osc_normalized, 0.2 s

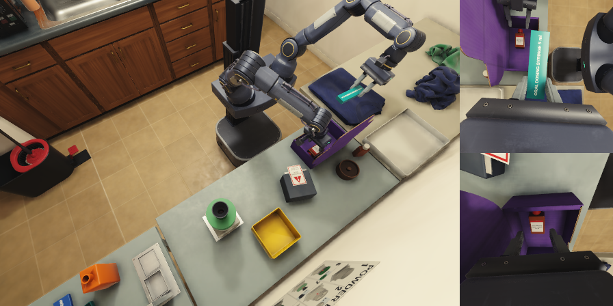R 558 -79 104, 10 28 -95, -99 1 -10, 55. L 500 139 265, -7 -39 -92, -100 8 4, 35. Base. Camera 734 -655 956, -38 24 -89, 56 83 -1

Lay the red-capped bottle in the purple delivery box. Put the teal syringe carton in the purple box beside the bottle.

[-0.054, -0.102, 0.279, 0.311, 0.016, 0.019, 0.05, 0.043, -0.228, -0.257, -0.009, 0.019, -0.005, 0.38, 0.000, 0.000, 0.000]
